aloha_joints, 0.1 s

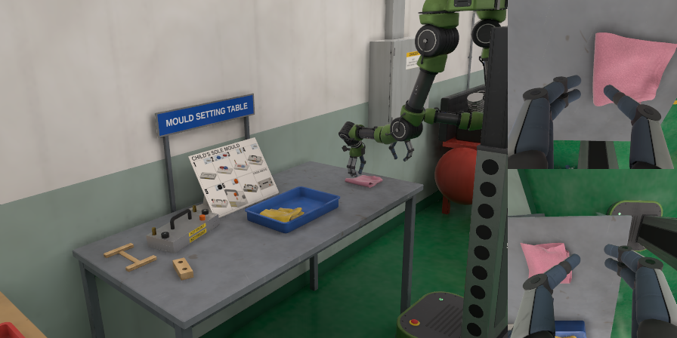R joints -26 -18 115 -14 -60 -158, 393 -97 136, 0 0 -100, -99 -11 0, 35, tips 0 -26 146, 12 25 146, -12 25 146. L joints -9 13 71 40 -81 93, 532 75 71, 0 0 -100, -3 -100 0, 33, tips 0 25 146, 12 -25 147, -12 -24 147. Torso joints 830. Base. Camera -810 1998 833, 70 -64 -30, -69 -73 -5
[-0.164, 0.229, 1.246, 0.701, -1.409, 1.615, 0.26, 0.000, 0.025, 0.146, 0.012, -0.025, 0.147, -0.012, -0.024, 0.147, -0.449, -0.306, 2.006, -0.251, -1.043, -2.750, 0.28, 0.000, -0.026, 0.146, 0.012, 0.025, 0.146, -0.012, 0.025, 0.146, 0.830, 0.000, 0.000, 0.000]

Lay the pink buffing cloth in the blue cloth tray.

[-0.174, 0.228, 1.221, 0.706, -1.372, 1.608, 0.33, 0.000, 0.033, 0.146, 0.012, -0.033, 0.147, -0.012, -0.032, 0.147, -0.449, -0.306, 2.006, -0.251, -1.043, -2.750, 0.28, 0.000, -0.027, 0.145, 0.012, 0.025, 0.146, -0.012, 0.026, 0.146, 0.830, 0.000, 0.000, 0.000]
